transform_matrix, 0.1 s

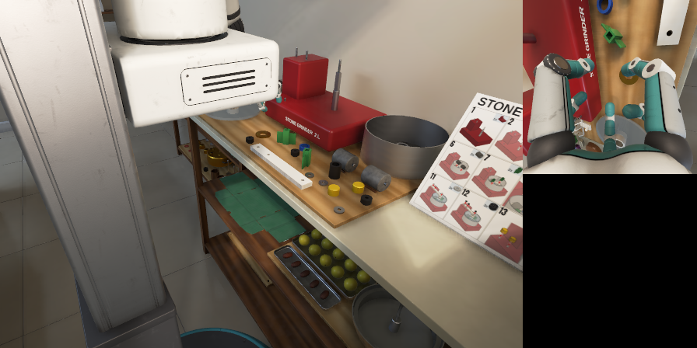R 470 410 978, 40 -18 -90, -43 83 -35, 62, tips 0 -49 146, 39 -13 146, 16 22 108, -24 33 147, -47 -15 147. Base. Camera -96 -476 1347, 45 72 -53, 85 -53 0
matrix: -0.811 -0.429 0.398 0.470 -0.527 0.832 -0.176 0.410 -0.255 -0.352 -0.900 0.978; gripper: 0.062; thumb: 0.000 -0.049 0.146; index: 0.039 -0.013 0.146; middle: 0.016 0.022 0.108; ring: -0.024 0.033 0.147; little: -0.047 -0.015 0.147
base: 0.000 0.000 0.000

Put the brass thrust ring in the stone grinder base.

matrix: -0.811 -0.429 0.398 0.470 -0.527 0.832 -0.176 0.410 -0.255 -0.353 -0.900 0.976; index: 0.039 -0.012 0.147; middle: 0.015 0.021 0.109; little: -0.047 -0.016 0.147
